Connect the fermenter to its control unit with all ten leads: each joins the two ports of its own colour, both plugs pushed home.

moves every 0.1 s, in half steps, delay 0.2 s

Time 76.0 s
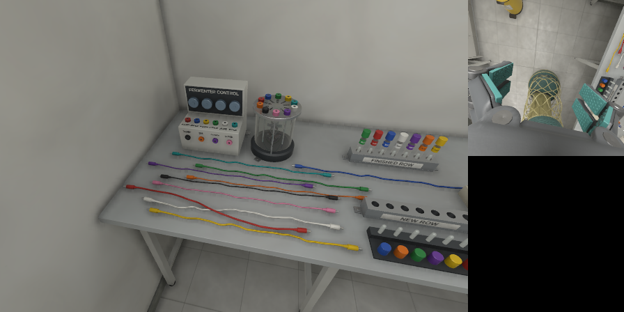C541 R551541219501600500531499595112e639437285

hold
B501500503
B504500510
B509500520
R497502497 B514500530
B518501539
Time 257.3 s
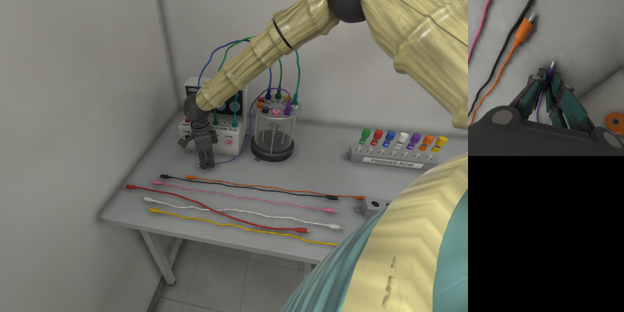C541 R473646409506600501476500597012e557512381

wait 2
R499478498502502499500e503480495
R499452494504506499500e507460489
R497440479510516502500e497436477
R493442461514524503500e482422463
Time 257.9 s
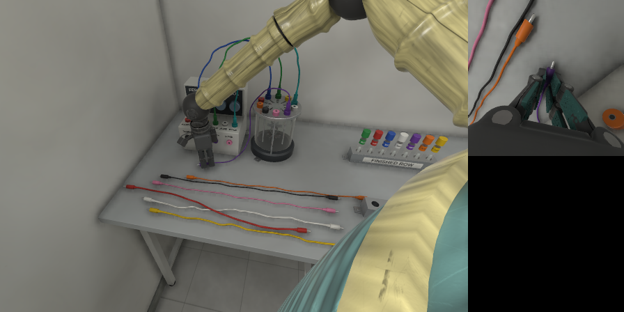C541 R473643409506600502477499597012e557510381

R490448453516530502500e466418451
R490452453516532500500e457422445
R493454451515534497500
R493452449513534497500
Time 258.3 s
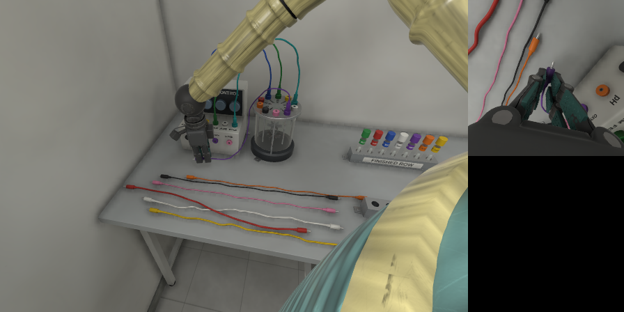C541 R471631401506599513496488599012e554494373

R491454449511534498500
R491454451509534498500
R492452453507536497500e469454450
R493450457505538497500e479462458
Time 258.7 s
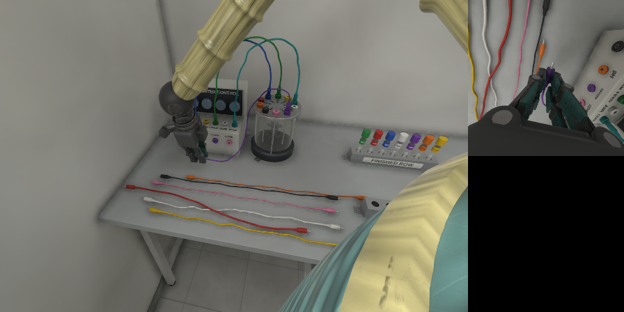C541 R469621390511597520522478595012e543478359

R496452464503536497500
R498452473500536498500
R499452479500538498500
R499450487500538498500
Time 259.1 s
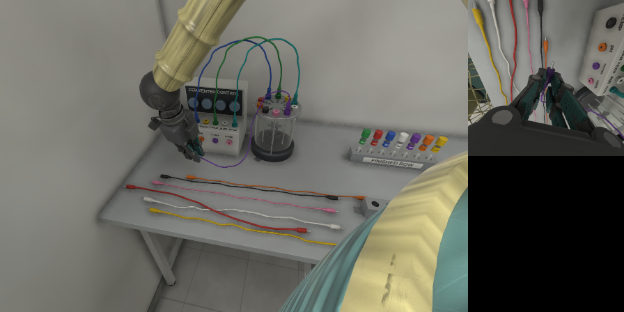C541 R468610381519596520546473585012e538469349

R501452494500536500500
R504452501500536502500e516482491
R506452512500536502500
R508452518498536501500
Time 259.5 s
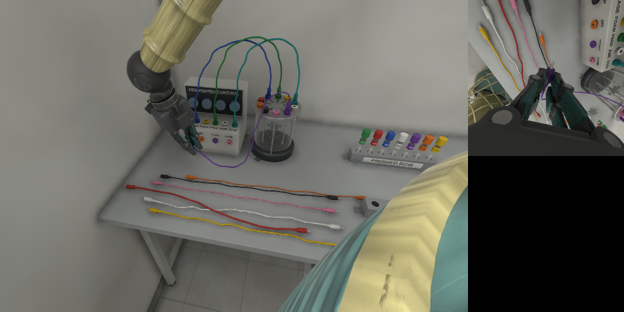C541 R468599378524596514568473568012e538463343

R509454525498538501500
R509454531500538502500
R511452540497536503500
R514452544497536505500e535496516
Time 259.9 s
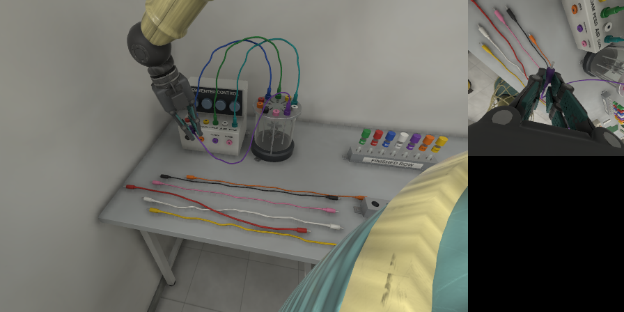C541 R470589383525597506585475546012e542460342

R514456546498536510500
R513460548499534512500
R512462548499532514500
R512468546498532516500
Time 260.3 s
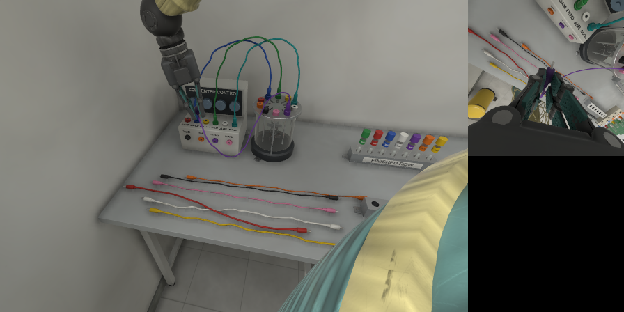C541 R473578393520598498596481521012e549458344

R512482546500534516500
R512498546500532516500
R511526542501528515500e528518529
R508554537501524513500
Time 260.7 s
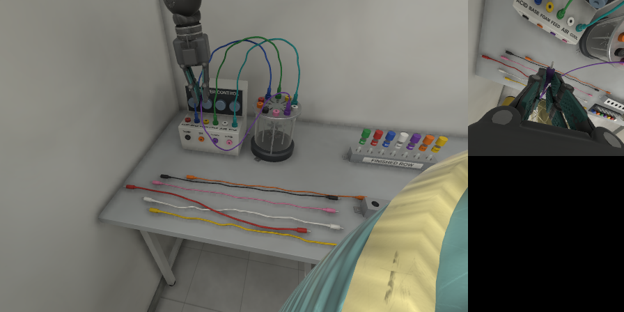C541 R476573403507600494600492496012e557457347

R505580524500516508500
R502592511
R500596502e479542530
R500594500502500500500e479544530
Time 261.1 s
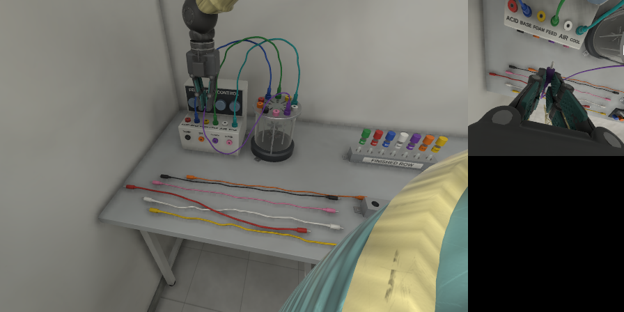C541 R477586410499600493598500481012e560463354

R502596500e477546528
R502596500e475548527
R500594500e473550527
R500592502e473552527
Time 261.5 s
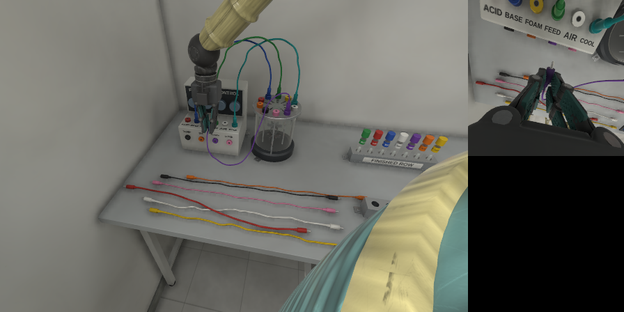C541 R477608410499600493598500481012e555473361

R500584502
R500570502
R500538500
R500510498
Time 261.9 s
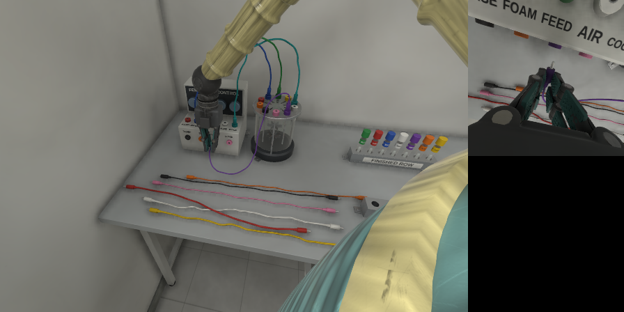C541 R477628411499600493598500481012e549485366

hold
hold
hold
R497500514
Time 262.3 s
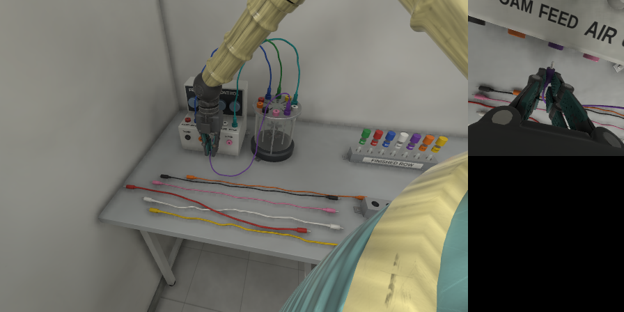C541 R478631411499600494598500481012e548487367

R496500526498500500500
R498500524
R502500517
R503500513
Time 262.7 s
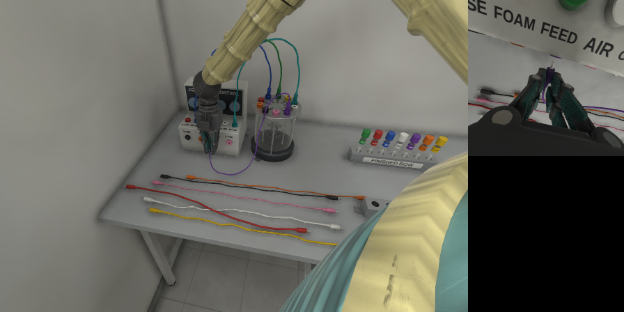C541 R477631414499600493598500481012e548489369

R502498511
R500502508
hold
hold
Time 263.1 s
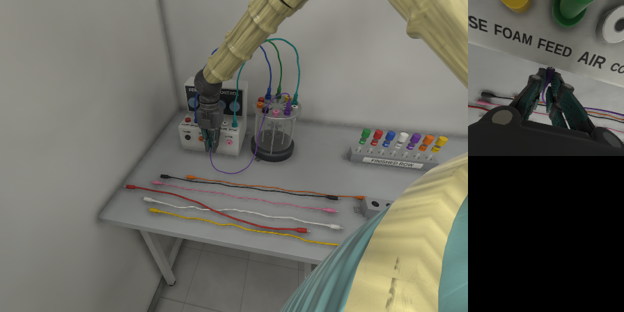C541 R477631416499600492598500481012e549491370

R506500512502500500500
R512498521504502501500
R514498528506502499500
R518496531
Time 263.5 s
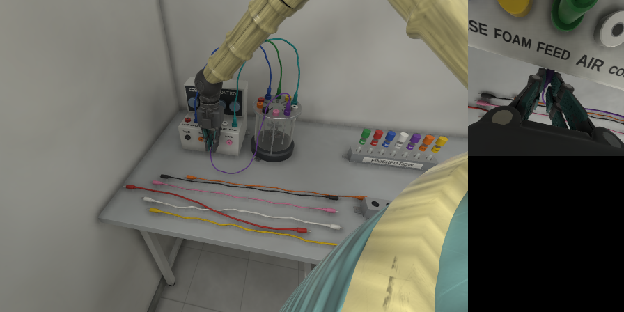C541 R478631417498600493598500481012e549491370

R518496527507504497500
hold
R518496527
hold
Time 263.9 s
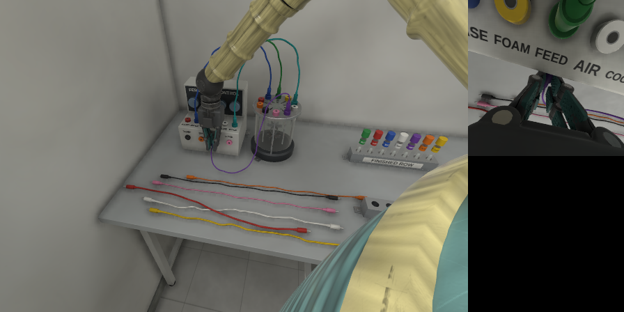C541 R478631418498600493598501482012e550492371

R517496524
R509498512505504497500
R502500500500502498500e497498497
R500500498e498500500
R500500498500502498500
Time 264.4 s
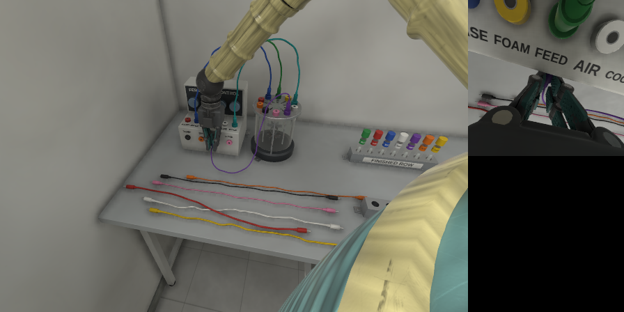C541 R478631418498600493598501482012e550491371

R500500498
R499500498
R499500496500500500514
R499500496500500500500
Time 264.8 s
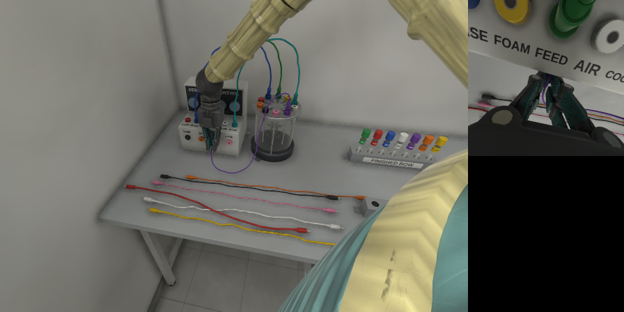C541 R478631418498600493598501481012e550492371

hold
hold
R502496500
R502476499
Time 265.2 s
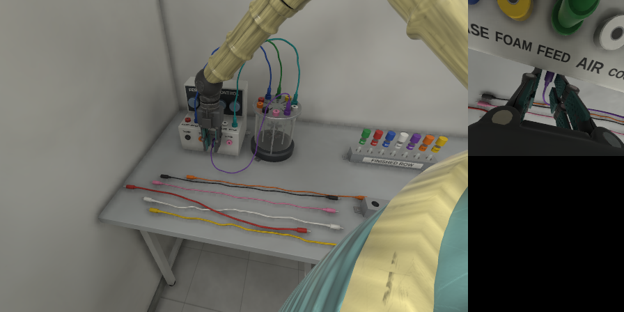C541 R477631418498600493598500481026e550491370

R501450496
R500430492
R498418491
R497406493e524448475
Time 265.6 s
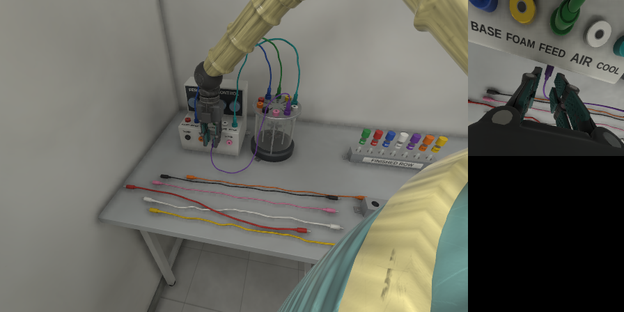C541 R478623417498600493598501481026e551488369

R499396494e529446472
R499390494e528446469
R497390493e524448469
R497392493e524452469
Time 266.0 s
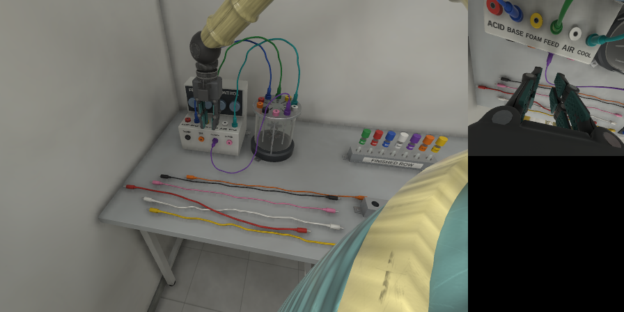C541 R478602416498600494598501481026e556475363

R497394493e522454468
R494396490498494500500e519460470
R487406485498488500500e514468475
R480436481500478498500e506484485
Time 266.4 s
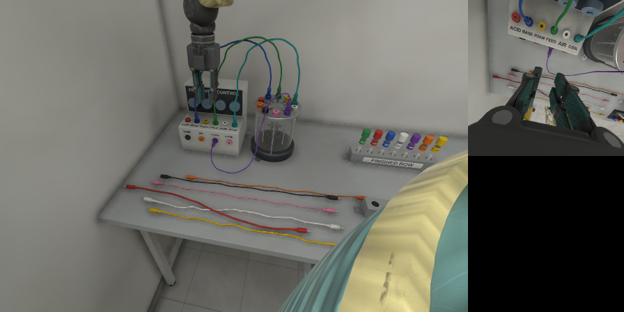C541 R477578414498600493598501482026e561464355

R472470479500468498500
R469508476498464500500
R468532478500462500500
R472542479500462500500
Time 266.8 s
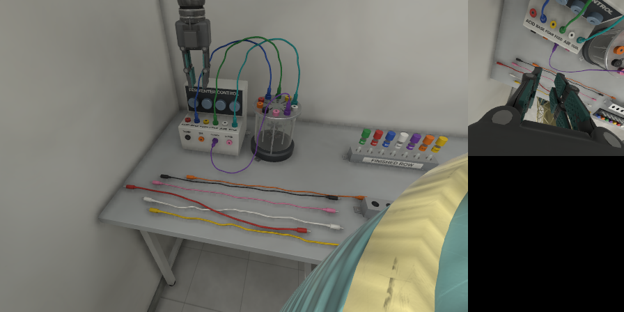C541 R472566409500600493600500501026e563460351

R474544480500462500500
R477546482500464500500
R479546485500464500500
R479550485500462500500e490534526
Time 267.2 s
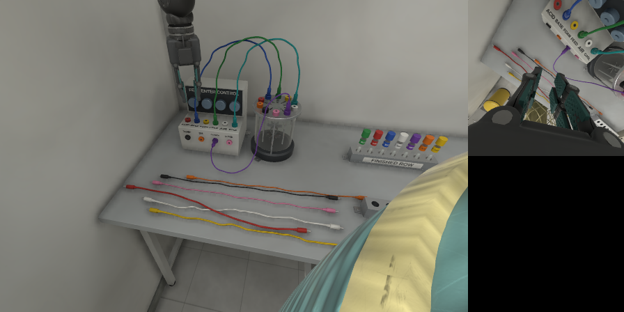C541 R466575405502600493595500530026e559465355

R481550485500462500500
R481550485500462502500
R483550486500464502500
R482550488502464500500
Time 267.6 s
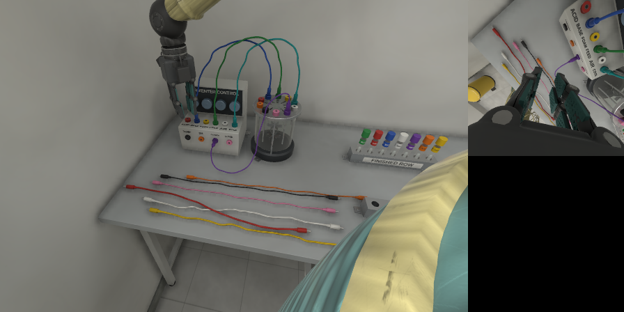C541 R462586402504600494583500556026e555472360

R482550488502462500500
R482550488500462500500
R486552489500464500500e487538520
R486552489500464500500e489540520
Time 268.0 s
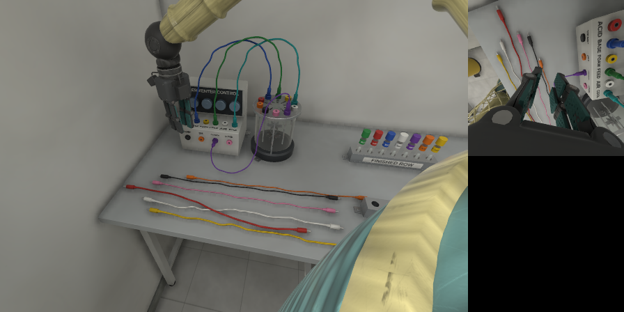C541 R458598399505600495564500577026e552479364

R484552488500462500500
R484552488500462500500
R484552488502464500500
R484550488501464502500
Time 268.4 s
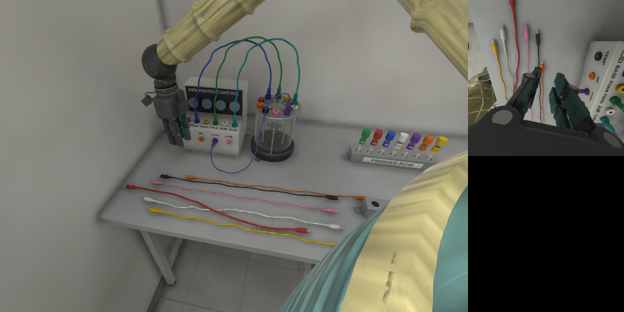C541 R455609397507600497539500592026e548488368

R486544489500466502500
R494528492500480500500
hold
hold
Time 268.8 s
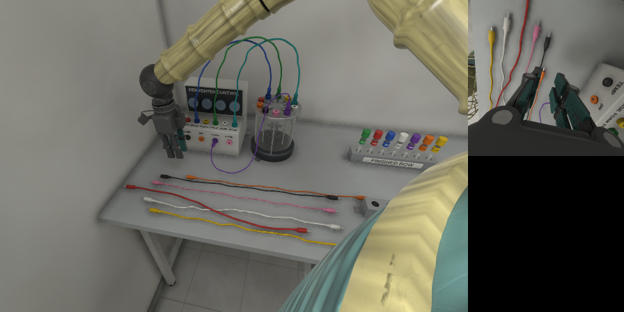C541 R452620395507600498514501599026e544495370

hold
R515526497500500500496e510512510
R532554493
R545572492
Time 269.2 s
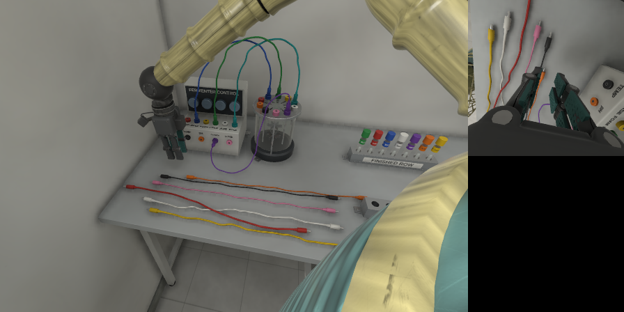C541 R452620395507600499514500599026e544496370

R547574490500502500500
R537564490
R524550493e506522512
R512538501
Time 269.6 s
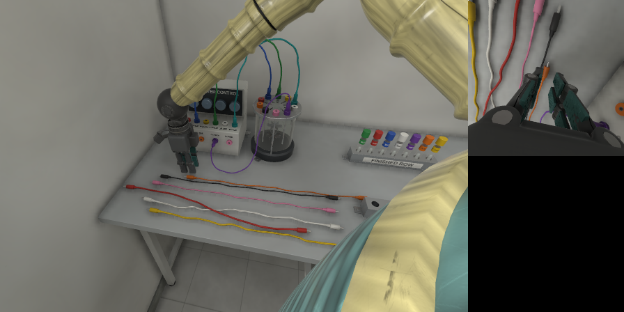C541 R461636393507600499514500599022e546500373

R505530505
R503516513
R502506519
R503506515
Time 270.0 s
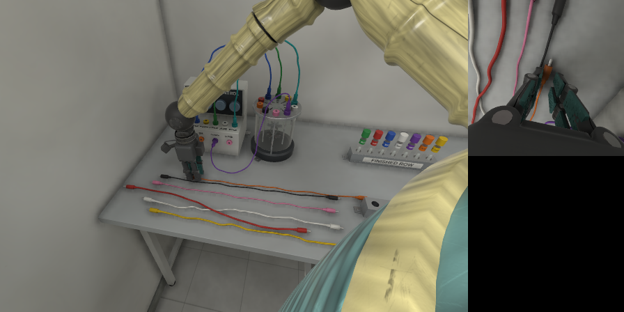C541 R464644393507600499514500599022e546505375

R501512504
hold
R499504498
hold
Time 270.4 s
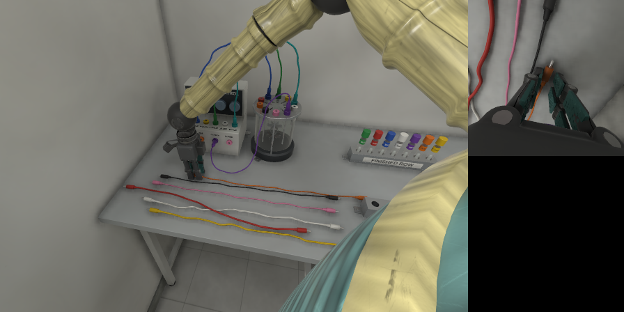C541 R464646396507600499515500599022e546507376

hold
R500504498500500500490
R500504498500500500490
R500504498500500500490
R500502500500500500487
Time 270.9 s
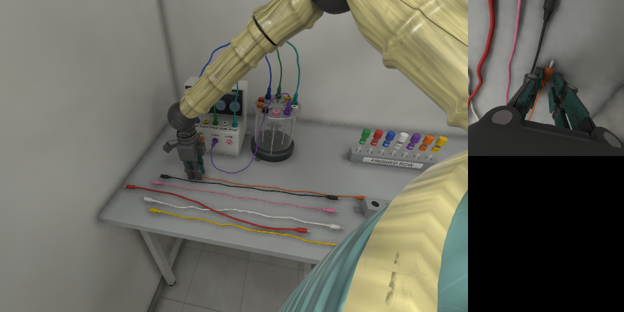C541 R464646396506600499515500599020e546507376

hold
hold
hold
hold
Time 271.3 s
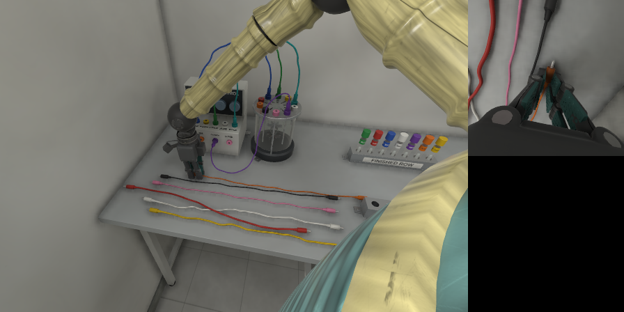C541 R464646396506600499514500599012e546507376

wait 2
R500476500500502500500
R499450498500506500500
R496432489500516500500e513456487
R494430482499528498500e510452482
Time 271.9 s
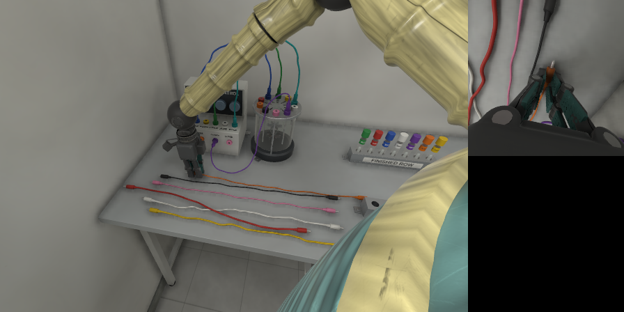C541 R464643396506600499516500599012e546506376

R492432480498536500500e505450479
R492436480498538500500e503450476
R492438480500538500500e502450474
R492436482500536500500
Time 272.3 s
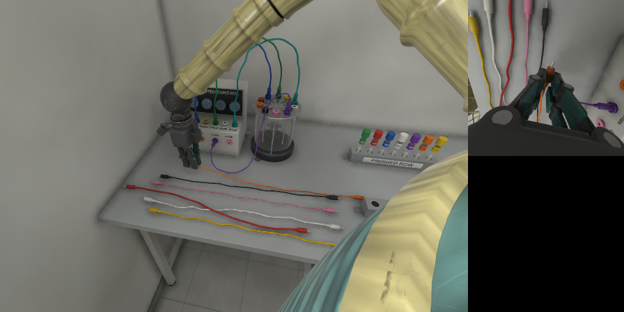C541 R463628392506600497537500593012e548495372

R495438487498536500500
R496440493498538500500
R496442499500538500500
R499442506500536500500e509466479
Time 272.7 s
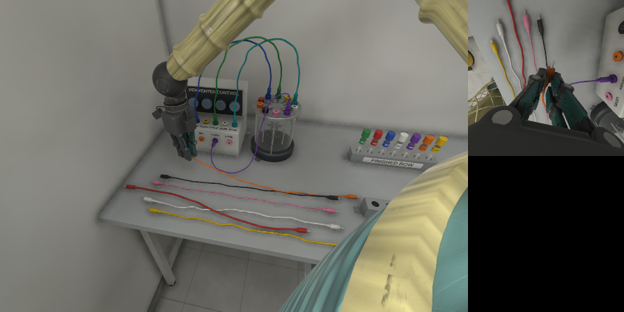C541 R461614388505600496562500579012e549484365

R499442512498536500500e512470484
R500442516498538500500e510472484
R501444521500538500500e508472481
R502446525500538500500e508474481
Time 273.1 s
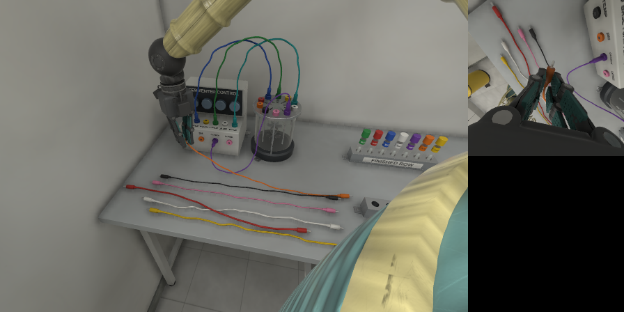C541 R461601390503600494581501558012e551475360

R501444531500536500500e508476485
R503446533500536500500e507480487
R504448538500538500500
R506452538500538500500
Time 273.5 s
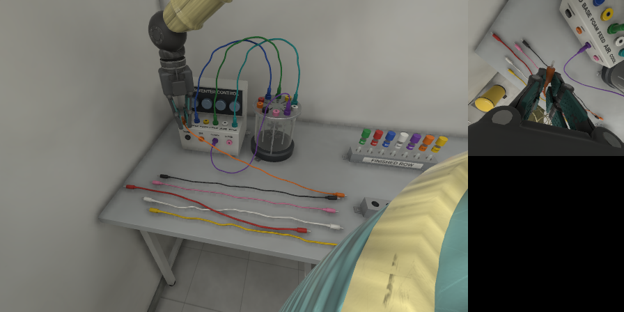C541 R461589396502600493595501533012e553469357

R505458540500536500500
R505470540500536500500
R505494540500536500500
R504520538500534500500
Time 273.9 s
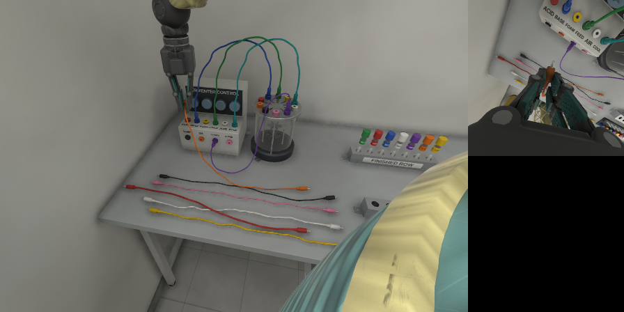C541 R463579405500600493600501504012e554466354

R502554527500524500500e483528519
R502582517500514500500e482538525
R502594509e480544526
R501596502502502500500e478546526
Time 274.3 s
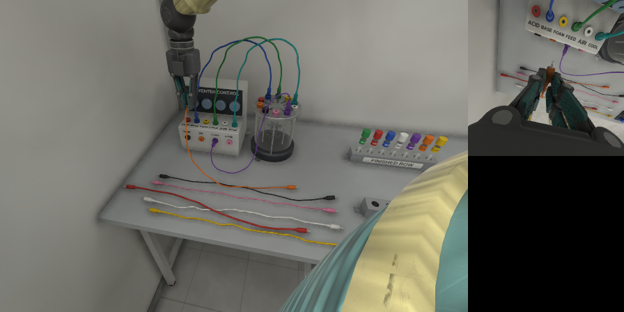C541 R463586411498600492598500483012e551469356

R500596500e478546524
R500596500e476548523
R500596502e476552523
R501594502e478554524
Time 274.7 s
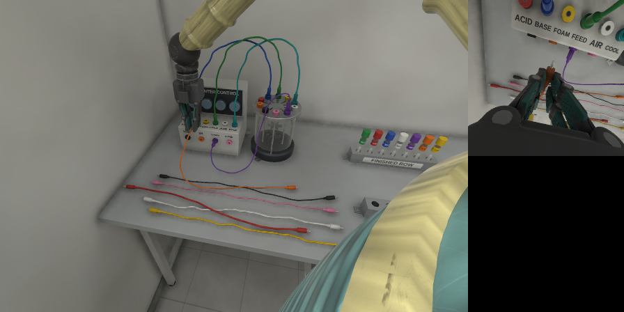C541 R463608412498600493598500481012e546479361

R502586500e479550520
R500570500e482544516
R500540500
hold
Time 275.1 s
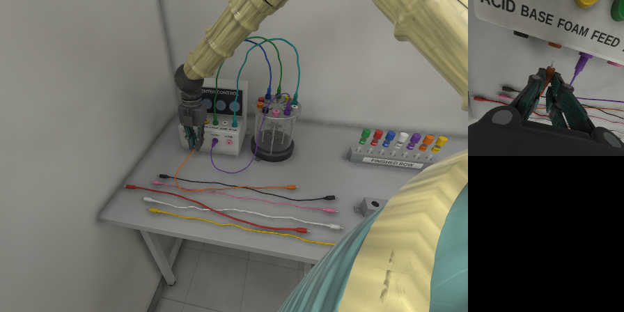C541 R464628413498600493598500481012e541491366

hold
R500498498
hold
R500500502
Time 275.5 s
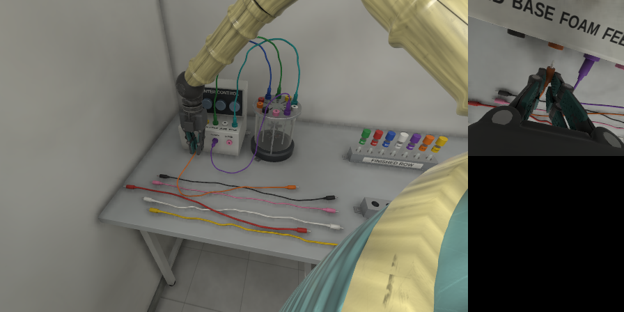C541 R464631413498600493598501481012e540494367

R499498512
R499498522500498498500
R499498522
R500498516
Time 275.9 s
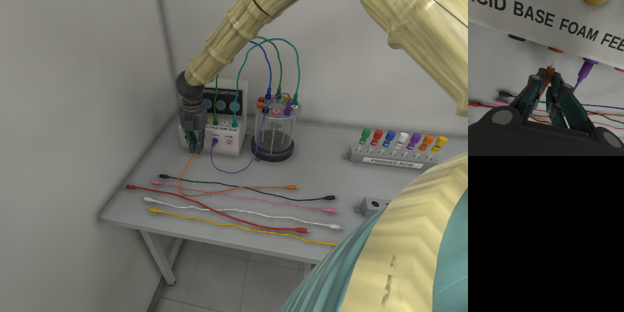C541 R464631415498600493598500481012e540495368

R501498515
R502498511
R502500509
R501500504
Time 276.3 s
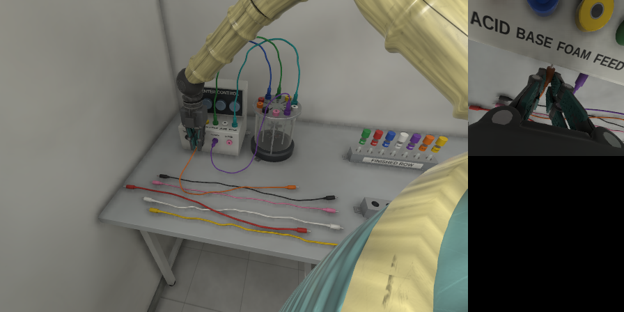C541 R464630418499600493598500482012e540497369

hold
hold
R506500512502502500500
R512498521504502499500
R516496528506502499500
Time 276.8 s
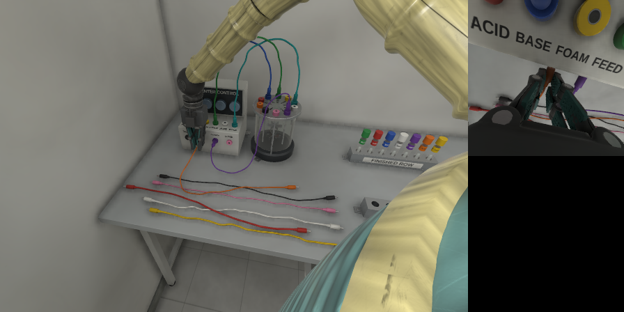C541 R464630419499600493598500482012e540497369

R519494531
R520494529507504497500
R520494529
R520494529
